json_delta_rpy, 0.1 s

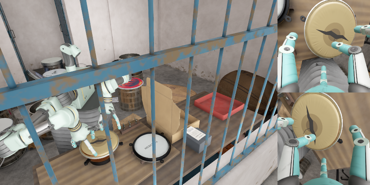R 265 -414 182, 11 31 -94, -31 -89 -33, 114, tips 0 -34 147, 70 41 147, -70 40 147. L 313 -276 181, -10 -31 -95, -30 -90 32, 115, tips 0 33 147, 71 -41 147, -71 -41 146. Base. Camera 652 -1050 822, -14 88 -46, 99 13 -6

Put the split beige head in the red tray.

{"right": {"position": {"x": -0.5, "y": 0.0, "z": -3.8}}, "left": {"position": {"x": -0.3, "y": 0.7, "z": -4.2}}}
